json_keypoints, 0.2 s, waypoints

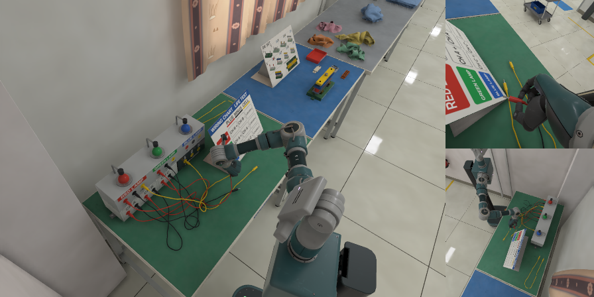R 398 -477 101, 34 -24 -91, -91 -33 -26, 1, tips 17 35 106, 19 56 108, 6 45 63, -10 43 56, -22 42 51. Base. Camera 180 355 1249, 19 -62 -76, -94 -35 5
{"arm": {"points": [356.8, -447.6, 210.2, 407.5, -473.4, 104.0, 388.9, -480.0, 98.7], "thumb": [17.3, 35.0, 106.4], "index": [19.2, 56.3, 108.2], "middle": [6.2, 44.6, 63.1], "ring": [-10.0, 43.2, 55.6], "little": [-21.9, 41.9, 50.9]}, "base": [0.0, 0.0, 0.000]}

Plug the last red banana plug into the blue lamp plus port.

{"arm": {"points": [420.5, -438.0, 220.3, 486.0, -439.1, 119.3, 470.5, -449.9, 111.4], "thumb": [18.6, 40.1, 104.1], "index": [19.9, 51.1, 105.7], "middle": [6.2, 44.7, 63.1], "ring": [-10.1, 43.5, 55.3], "little": [-21.5, 41.9, 51.0]}, "base": [0.0, -0.4, 0.000]}
